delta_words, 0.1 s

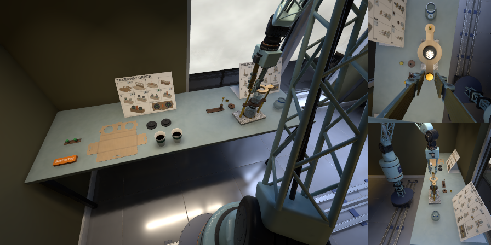R 438 549 790, 0 100 0, 22 0 -98, 36. Base. Camera 847, 0 75 66, 100 0 0

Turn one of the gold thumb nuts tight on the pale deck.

R right 0 ccw 5 B500500500
